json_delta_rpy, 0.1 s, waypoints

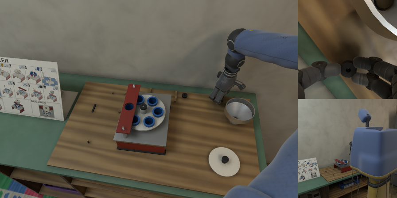R 819 -518 37, 0 0 -100, -71 70 0, 18, tips 0 -22 158, 15 19 160, -15 18 159. Camera 141 -215 907, 61 6 -79, 4 -100 -4

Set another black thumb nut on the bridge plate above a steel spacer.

{"arm": {"position": {"x": -8.8, "y": 16.2, "z": 16.6}, "rotation": {"roll": 0.1, "pitch": 0.1, "yaw": 6.5}, "grip": 0.02, "thumb": {"thumb_x": 0.0, "thumb_y": 3.4, "thumb_z": -1.4}, "index": {"index_x": 0.0, "index_y": -3.2, "index_z": -1.3}, "middle": {"middle_x": 0.0, "middle_y": -2.0, "middle_z": -1.0}}}
